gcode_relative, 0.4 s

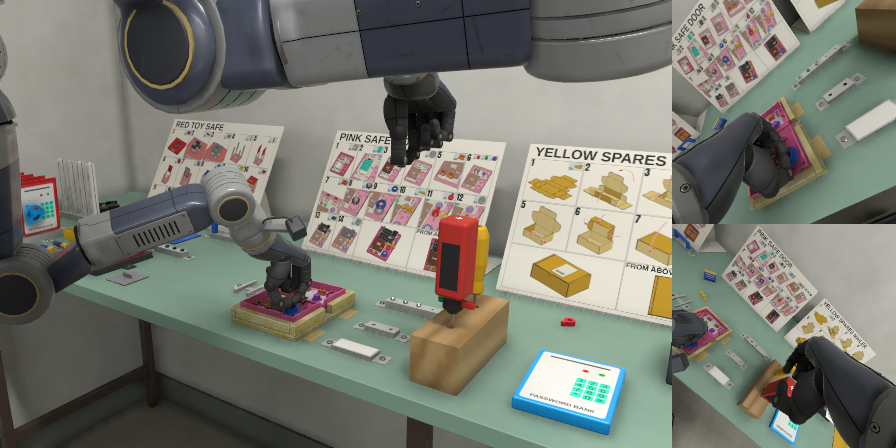R 400 -241 293, 0 0 -100, 99 17 0, 4, tips 18 33 106, 18 61 108, 6 44 74, -10 40 66, -21 39 59. L 432 -18 37, 0 1 -100, -100 3 0, 0, tips 17 -37 107, 19 -52 108, 7 -43 74, -10 -40 66, -22 -39 59. Base. Camera -280 -584 428, 80 53 -27, 55 -83 -1

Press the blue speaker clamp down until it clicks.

T1 G91 G1 X0.0 Y0.0 Z0.0 A0.0 B0.0 C0.0 S4.5
T2 G91 G1 X-0.1 Y0.7 Z-1.7
T2 M100 (thumb) 1.0 -2.2 -1.7
T2 M100 (index) 1.4 2.5 -2.3
